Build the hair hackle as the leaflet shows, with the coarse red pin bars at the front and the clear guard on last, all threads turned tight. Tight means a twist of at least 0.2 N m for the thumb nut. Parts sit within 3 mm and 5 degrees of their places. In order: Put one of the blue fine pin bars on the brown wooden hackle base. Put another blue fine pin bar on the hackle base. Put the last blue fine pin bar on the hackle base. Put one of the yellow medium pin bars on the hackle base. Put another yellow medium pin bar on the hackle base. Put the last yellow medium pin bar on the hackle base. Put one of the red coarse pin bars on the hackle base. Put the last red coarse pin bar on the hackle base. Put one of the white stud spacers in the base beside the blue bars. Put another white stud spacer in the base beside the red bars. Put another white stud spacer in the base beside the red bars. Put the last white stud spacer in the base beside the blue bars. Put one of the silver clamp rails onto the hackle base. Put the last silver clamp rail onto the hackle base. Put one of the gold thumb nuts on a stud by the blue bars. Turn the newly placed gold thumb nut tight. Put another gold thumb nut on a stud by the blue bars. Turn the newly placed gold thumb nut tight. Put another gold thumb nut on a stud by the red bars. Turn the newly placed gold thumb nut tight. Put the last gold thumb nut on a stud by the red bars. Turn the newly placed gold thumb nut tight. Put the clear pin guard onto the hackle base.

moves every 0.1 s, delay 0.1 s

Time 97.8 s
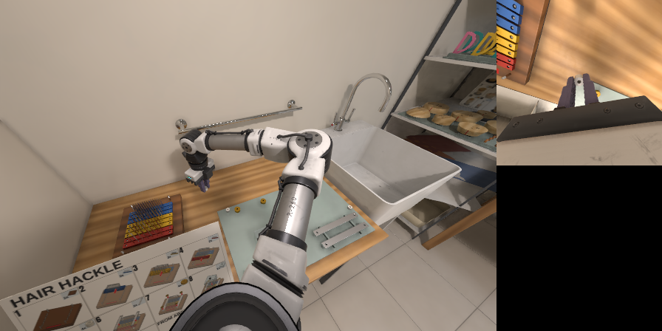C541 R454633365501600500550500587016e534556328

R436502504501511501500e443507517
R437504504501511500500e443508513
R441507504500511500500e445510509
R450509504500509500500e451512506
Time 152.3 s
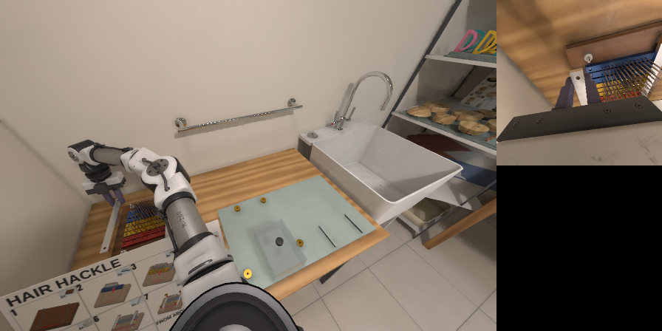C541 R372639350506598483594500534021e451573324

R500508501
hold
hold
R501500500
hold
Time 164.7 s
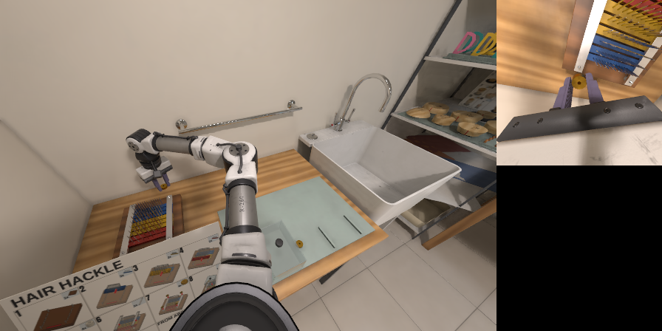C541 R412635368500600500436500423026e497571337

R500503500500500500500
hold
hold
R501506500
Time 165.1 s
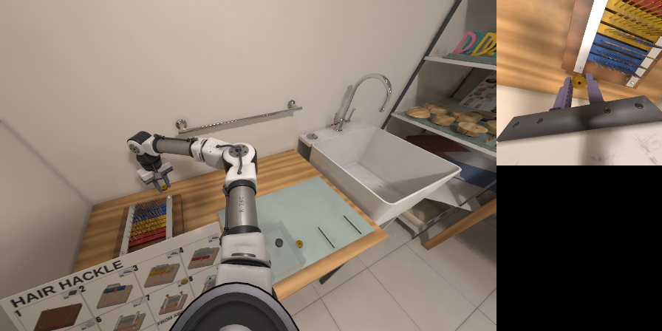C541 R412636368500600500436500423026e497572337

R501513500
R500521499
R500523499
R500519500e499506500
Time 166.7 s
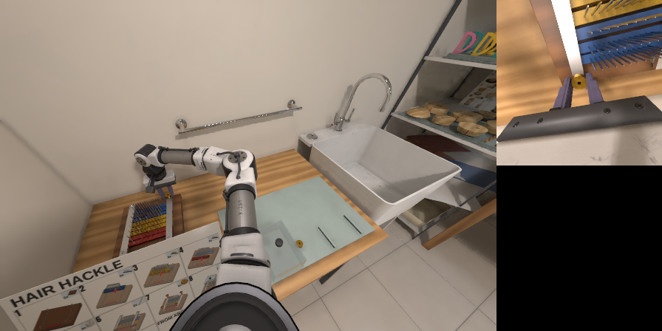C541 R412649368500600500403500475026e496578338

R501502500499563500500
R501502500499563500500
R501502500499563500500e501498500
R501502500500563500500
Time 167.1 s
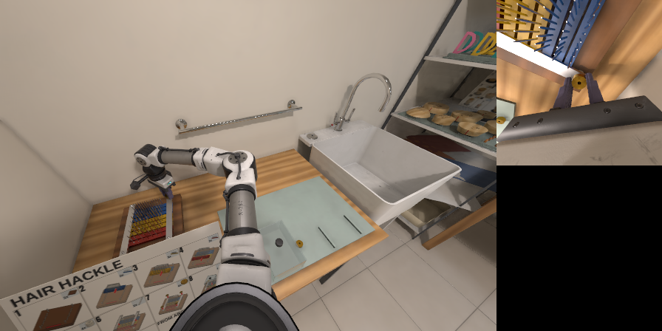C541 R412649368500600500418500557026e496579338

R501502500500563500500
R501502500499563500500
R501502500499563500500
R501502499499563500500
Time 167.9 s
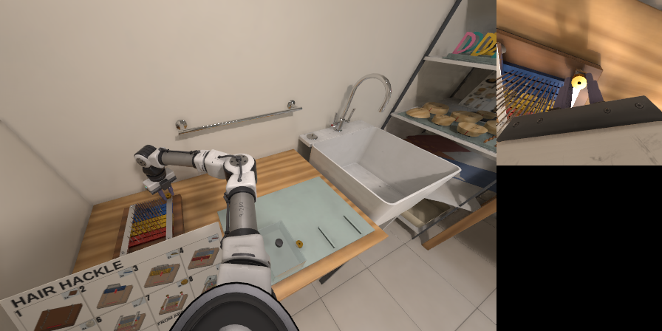C541 R412650368500600501569499573026e496581337

R500501500499563500500
R500501500499562501500
R500501500499562501500
R500501500499563501500
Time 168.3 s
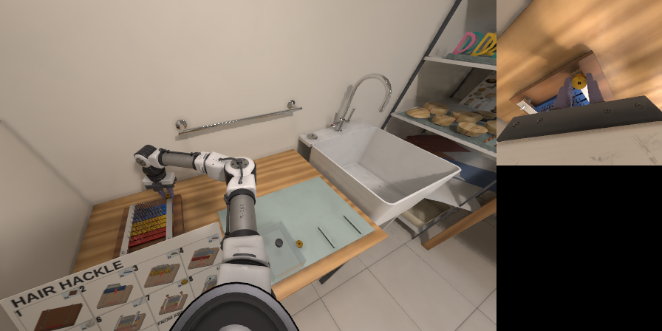C541 R412650368501600500600499496026e496584337

R500501500500563501500
R500501500500563500500
R500501500500563500500
R500501500500562500500
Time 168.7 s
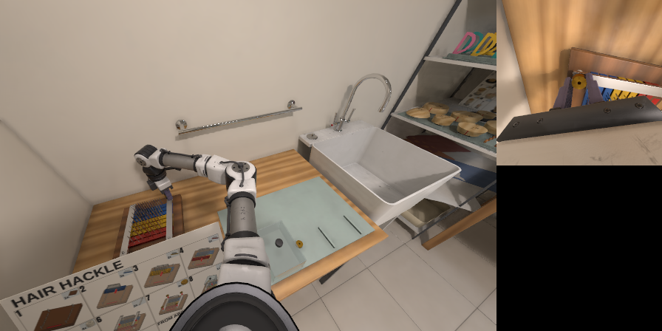C541 R412650368501600500562500421026e496588337

R500501500500558501500
R500501500500538500500e498452504
R500501500500516500500
R500501500500504500500
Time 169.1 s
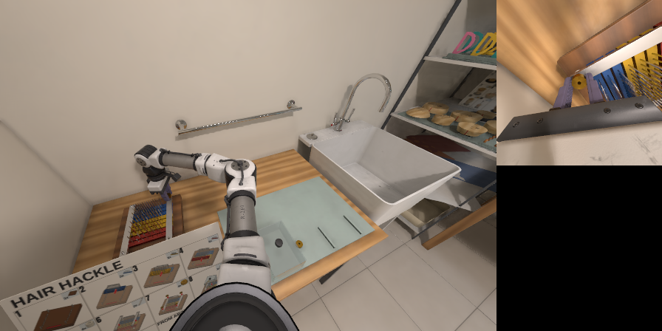C541 R412650368500600500502500400026e496586337

hold
R500501500
hold
hold
hold
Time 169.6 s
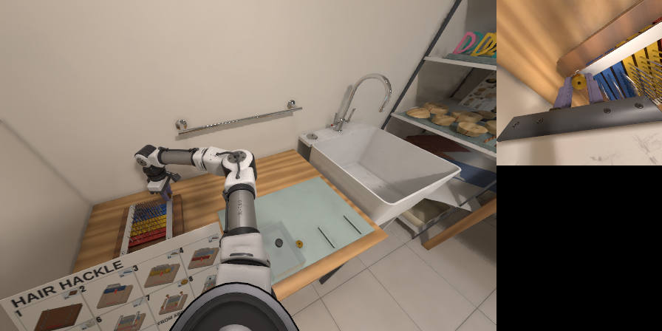C541 R412650368500600500499500400026e496578338

R500501500500499500510
R500501500500499500506
hold
hold
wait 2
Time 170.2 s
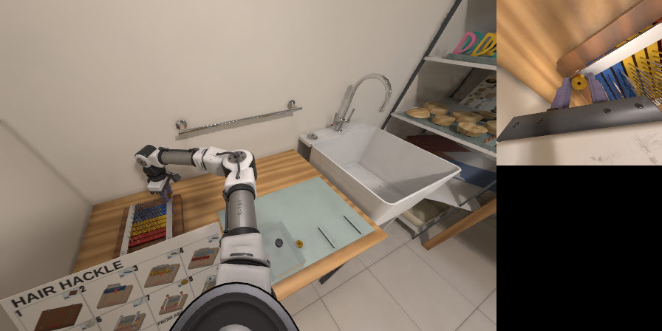C541 R412650368500600500500500400032e496578337

R500499500500487500500
R500499500500465500500
R500500500500447500500
R500500500500440500500
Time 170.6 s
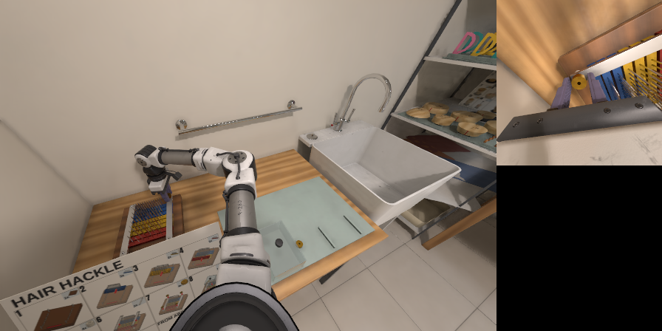C541 R412650368500600500520500402032e496579337

R500500500501438500500
R500500500501438500500
R500500499500438500500
R501500500500439500500
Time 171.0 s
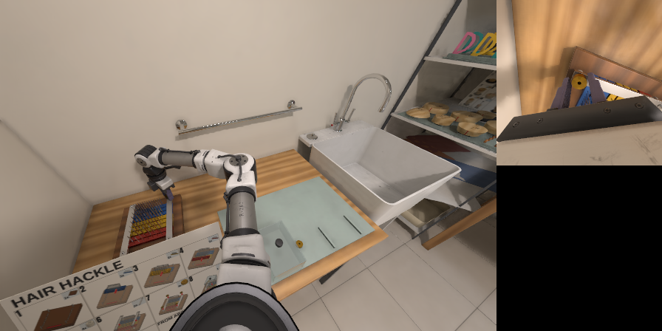C541 R412650368500600500587500450032e496581337

R500500500500439500500
R500500500500439500500
R500500500500438500500
R501500500500438500500
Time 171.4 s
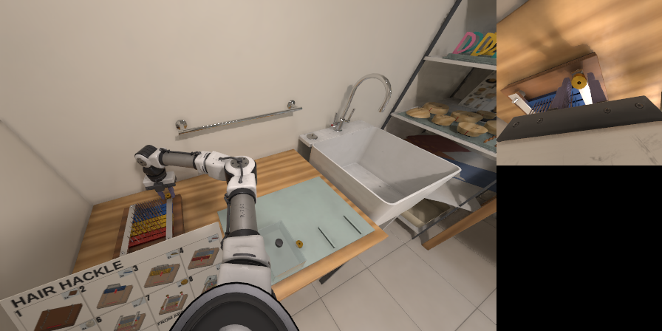C541 R412650368500600500595500532032e497584337

R500500500501438500500
R500500500501439500500
R500500500500439500500
R500500501500439500500e497470502
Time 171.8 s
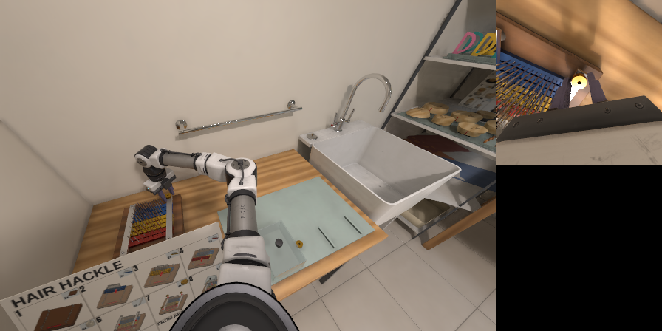C541 R412650368500600500529500596032e497586337

R500500501500438500500
R501498501501439500500e499483501
R500501499500438500500
R500500501500438500500e500500501
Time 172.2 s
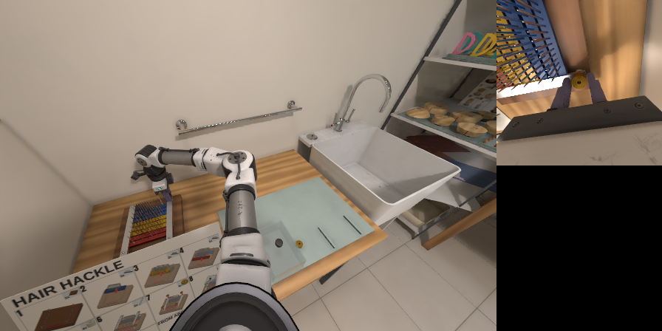C541 R412650368500600500456500590032e496579338

R500499500500438500500
R500499499500439500500e500499500
R500500500501439500500
R500501500501439500500e501499500
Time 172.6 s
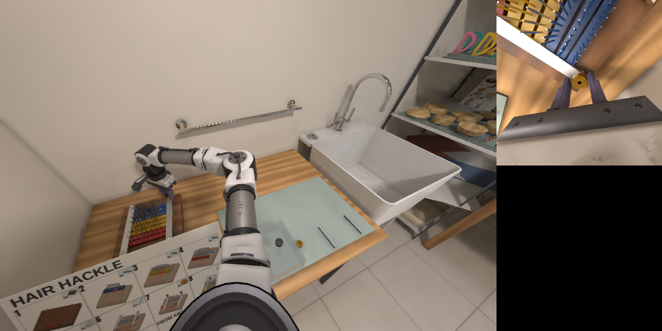C541 R412649368500600500403500526032e496578337

R500501500500451500500
R500500500500474500500
hold
R500500500500499500500
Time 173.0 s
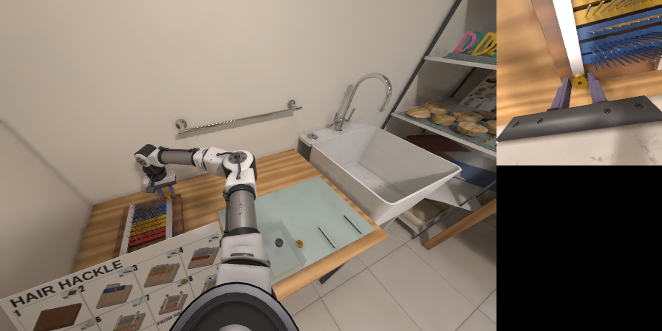C541 R412649368500600500407500462032e496579337

hold
hold
R500500500500500500468
hold
hold
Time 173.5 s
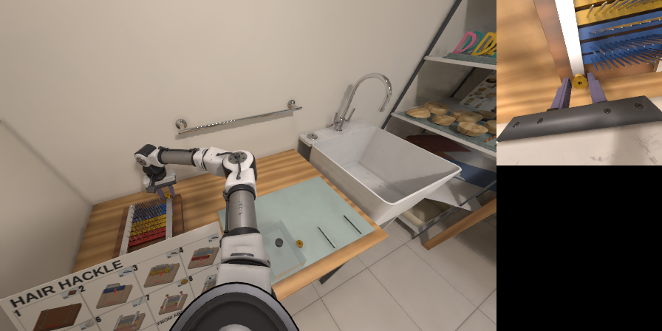C541 R412649368500600500408500461032e496579337

hold
R501500500500504500500
R500500500500524500500e500498500
R500500500500546500500
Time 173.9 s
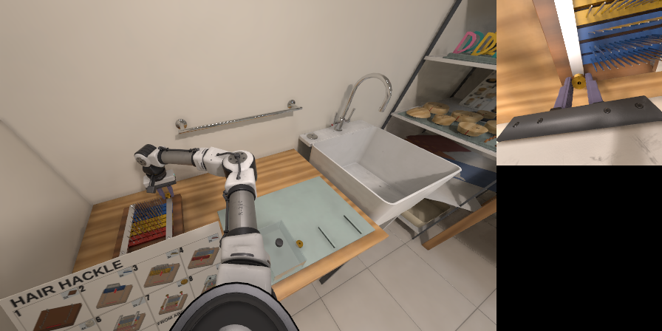C541 R412649368500600500407500463024e496579337

R500500500500559500500e500497501
R500500500499561500500
R500500500499562500500e501498500
R500500500500562500500
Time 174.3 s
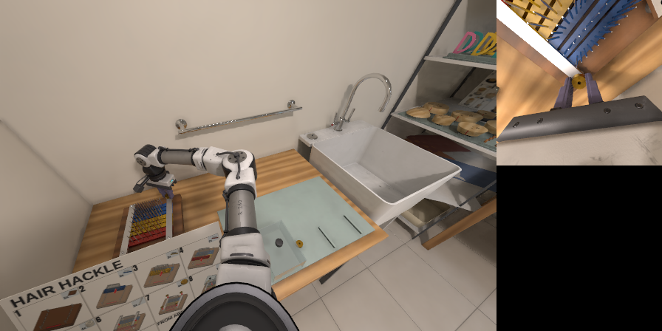C541 R412650368500600500405500532024e496578337

R500500500500562500500e501497500
R500500500499561500500
R500500500499561500500
R500500500500562500500
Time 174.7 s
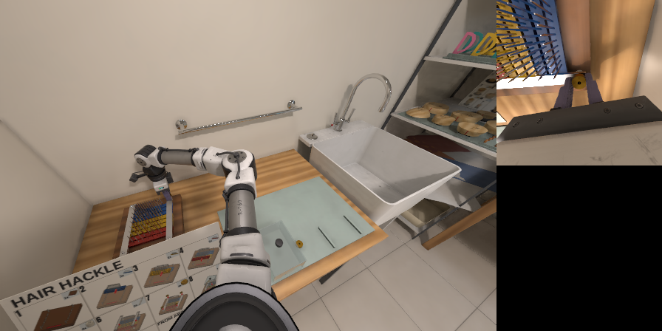C541 R412650368500600500462500593024e496578337

R500500500500562500500
R500500500499562500500
R500500500499561500500
R500500500500561500500
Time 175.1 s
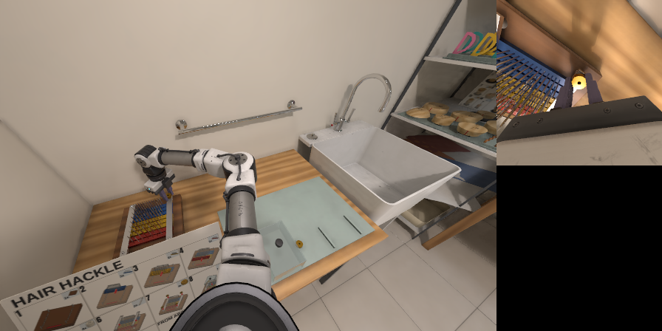C541 R412650368500600500545500589024e496580337

R500500500500562500500
R500500500500562501500
R500500500500562501500
R500500500500561500500
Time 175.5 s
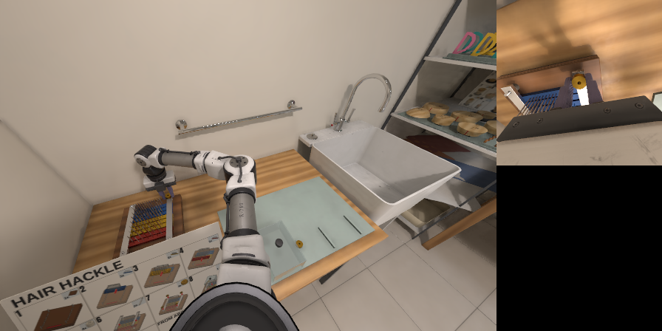C541 R412650368500600500597500525024e496583337

R500500500499561500500
R500500500500561501500
R500500500500562500500
R500500500500562500500
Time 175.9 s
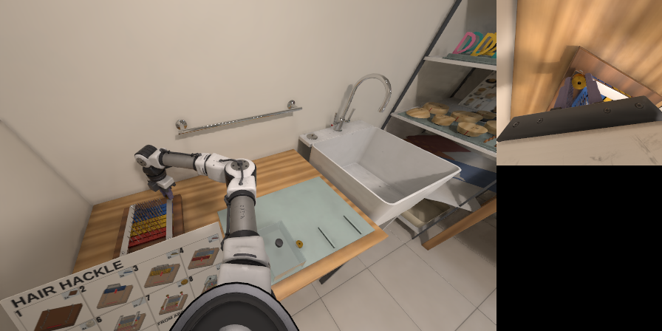C541 R412650368500600500583500444024e497586337

R500500500500562500500
R500500500500558500500
R500500500500538500500
Re498447503
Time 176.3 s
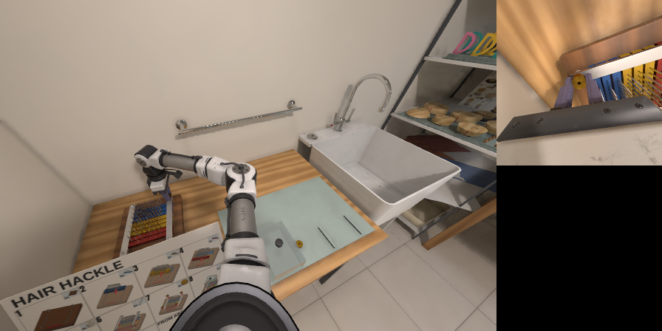C541 R412650368500600500514500401024e496590337

R500500500500503500500
hold
hold
hold
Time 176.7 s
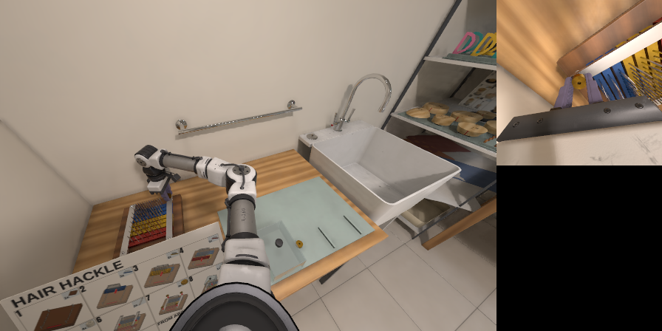C541 R412650368500600500500500400024e496591337

hold
hold
hold
hold
R501500500
hold
hold
R501500500500500500510
R501500500500500500507
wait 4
R499500500500487500500
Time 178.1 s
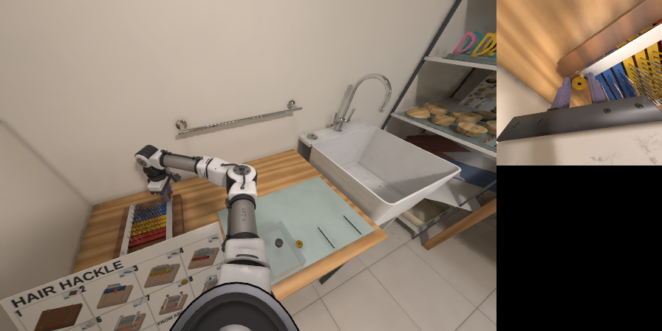C541 R412650368500600500500500400031e497591337

R499500500500465500500
R500500500500447500500e499495501
R500500500500440500500
R500499500500439500500e500493501
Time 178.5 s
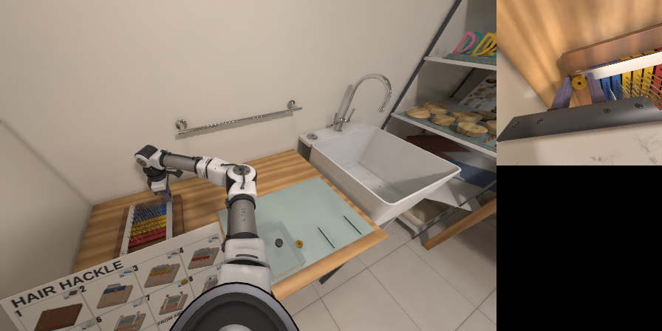C541 R412650368500600500539500408031e497590337

R500500500500438500500
R500500500500438500500e502495500
R500500500500439500500
R500500500500439500500e501496500
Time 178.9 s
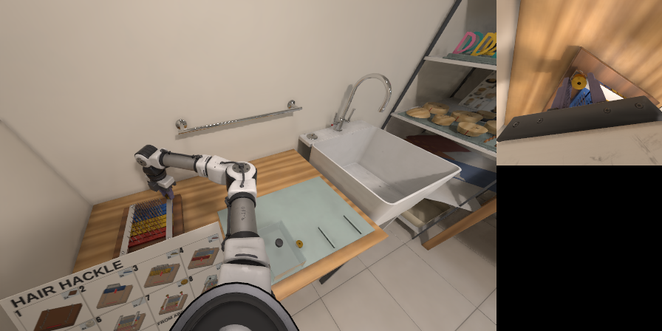C541 R412650368500600500595500469031e497588337

R500500500500439500500
R500500500500439500500e501495500
R500500500500439500500
R500500500500439500500e501497500
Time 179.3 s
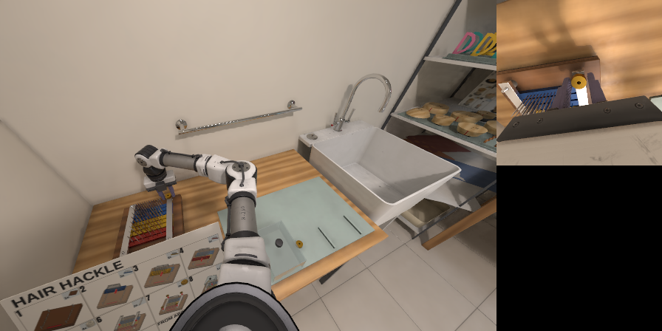C541 R412650368500600500587500550031e497587337

R500500500500439500500
R500500500500439500500e501497500
R500500500500439500500
R500500500501439500500e501496500
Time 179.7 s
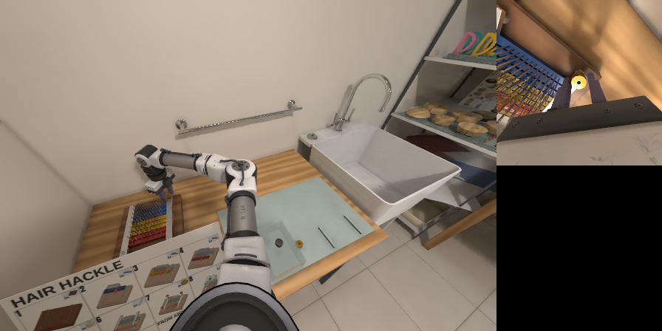C541 R412650368500600500509500600031e497586337

R500500500501439500500
R500500500500439500500e501494500
R500500500500439500500
R500500500500439500500
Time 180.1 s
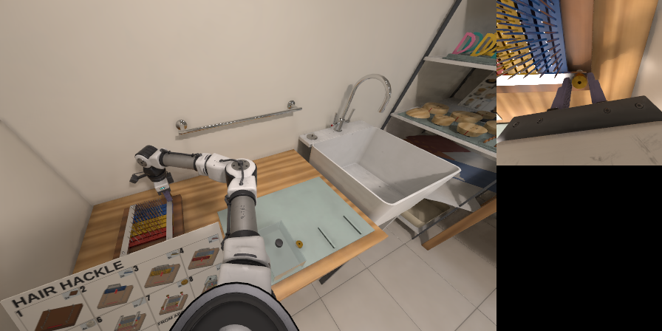C541 R412651368500600500440500580031e497585337

R500500500500439500500e500498500
R500500500500439500500
R500499500501439501500e500495501
R500500500500439500500
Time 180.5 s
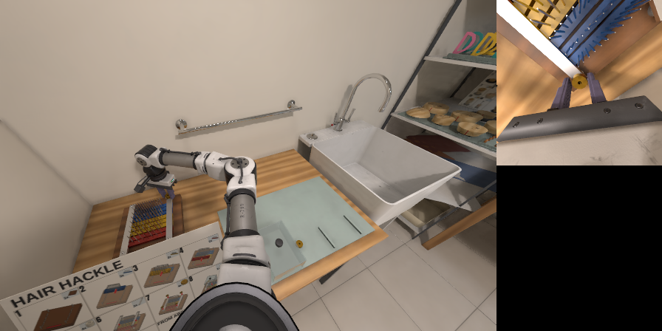C541 R412650368500600500400500508031e497584337

R500500500500439500500
R500501500500451500500e500498500
R500500500500473500500
hold
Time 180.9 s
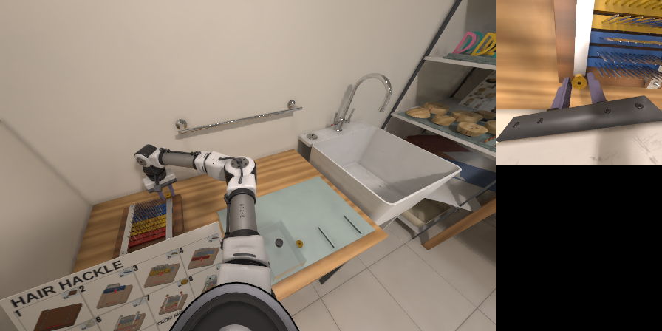C541 R412650368500600500428500431031e497583337

hold
hold
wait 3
R499501499
hold
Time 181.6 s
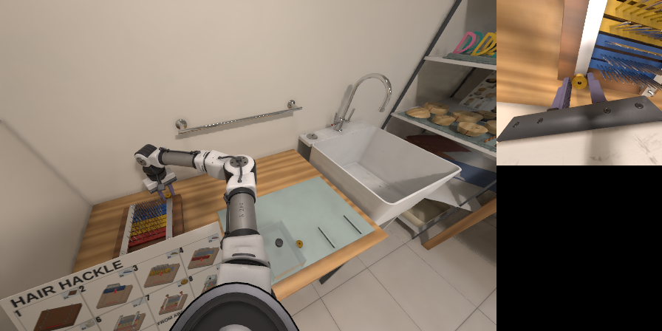C541 R412650368500600500429500429031e496582337

hold
hold
R500499500500500501469
hold
hold
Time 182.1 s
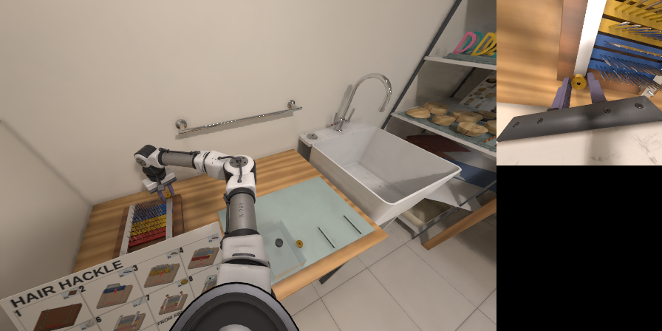C541 R412650368500600500429500429031e496583337

hold
hold
hold
R500501500500504500500
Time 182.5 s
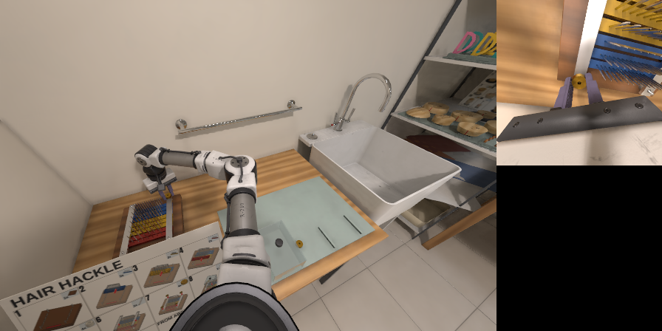C541 R412650368500600500429500429024e497583337

R500500500500524500500
R500500500500545500500
R500500500500558500500e500501500
R500500500500561500500
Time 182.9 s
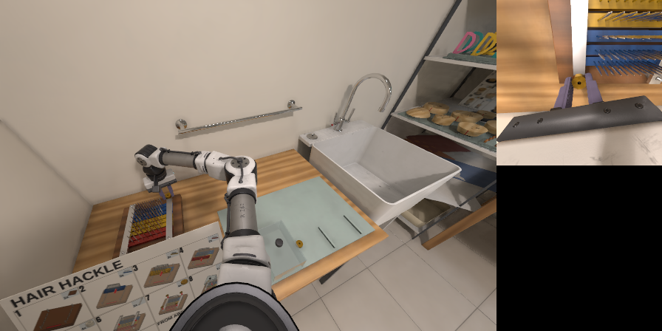C541 R412650368500600500411500454024e497584337

R500500500499561500500e499501500
R500500500499561500500
R500500500499561500500e499501500
R500500500499561500500
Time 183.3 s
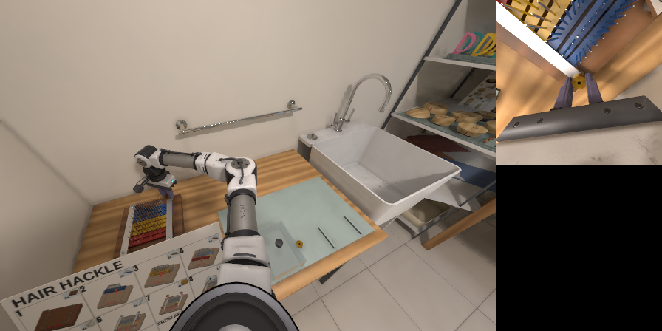C541 R412650368500600500406500535024e497585337

R500500500499561500500e500499500
R500500500499562500500
R501500500499562500500
R501500500499561500500e500502500
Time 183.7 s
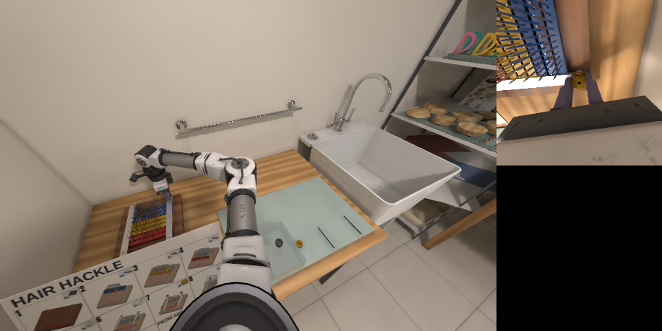C541 R412650368500600501464499593024e497585337

R501500500499561500500
R500500500499561500500
R500500500499561500500e501504499
R501501500499561501500
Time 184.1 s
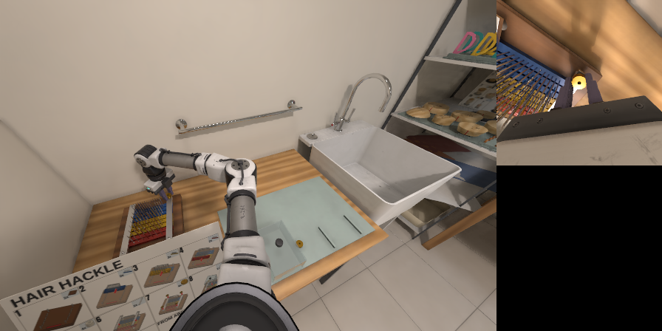C541 R412650368500600501546499589024e497586337

R501501500499561501500e501502500
R501501500499562501500
R500501500499562500500e502502499
R500501500499561501500
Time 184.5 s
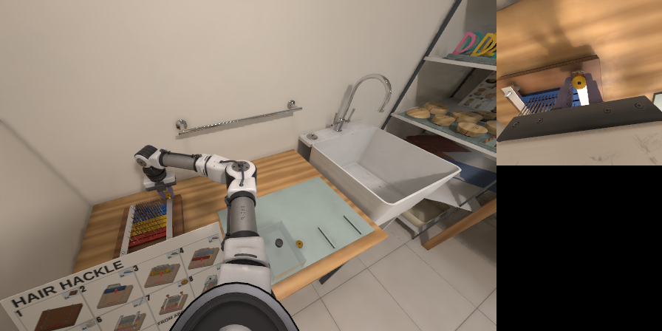C541 R412650368500600501597500524024e497587337

R500501500499561501500e501502500
R500501500499561501500
R500501500500561500500
R500501500500561500500e501506499
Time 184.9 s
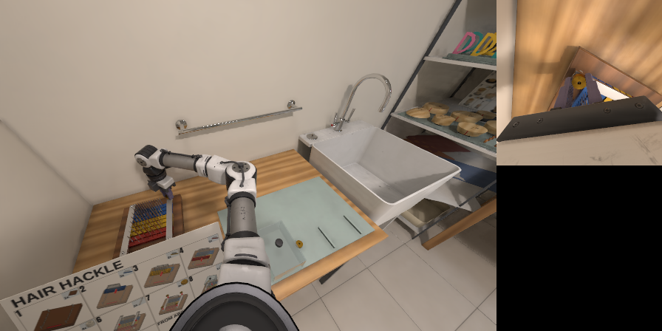C541 R412650368500600500582500443024e497588337

R500501500500561500500
R500501500500557500500e501504499
R500501500500538500500
hold
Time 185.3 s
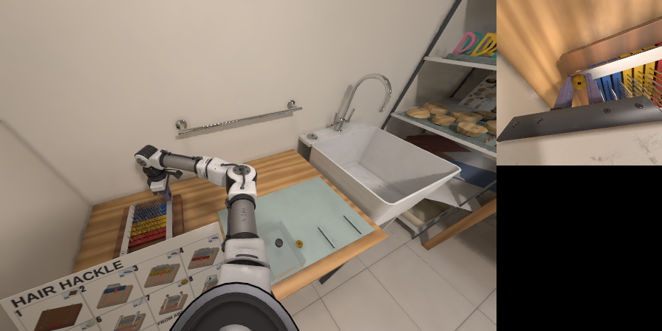C541 R412650368500600500514500401024e497591337

R500501500500503500500
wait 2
R500501500500500500510
R500501500500500500507
hold
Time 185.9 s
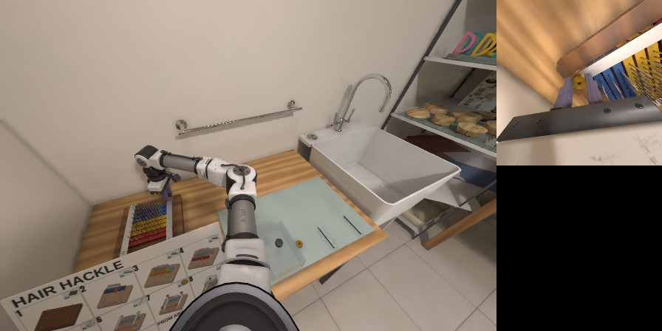C541 R412650368500600500500500400024e496591337

hold
R500500500
hold
R500499500500487501500
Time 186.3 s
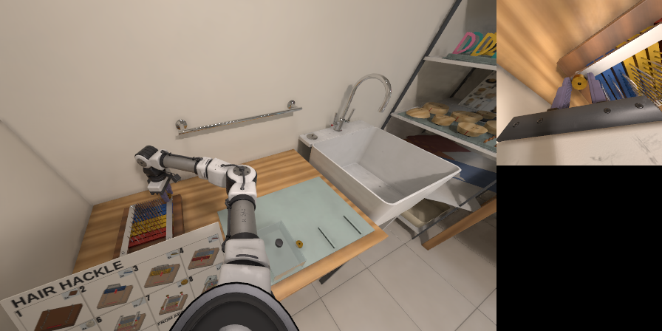C541 R412651368500600500499500400031e497591336

R500500500500464500500e500495501
R500500500500447500500
R500500500500440500500e499494501
R500500500500439500500
